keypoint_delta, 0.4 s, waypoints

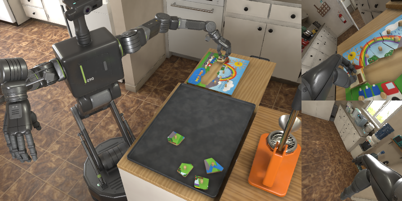R -403 641 536, 0 100 0, 14 0 -99, 96, tips 15 -12 123, 21 106 124, 4 106 125, -13 107 122, -28 104 102. L 381 1085 1533, 2 100 -1, -92 2 40, 5, tips 15 -34 124, 23 -53 126, 6 -55 125, -10 -42 58, -22 -41 52. Base. Camera 1102, -6 68 73, 100 8 0

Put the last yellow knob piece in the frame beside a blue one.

R500500500501500500501500500 L500507500507499495497499497t500494498i499503499m500503499r500501501l500500500 B500500500
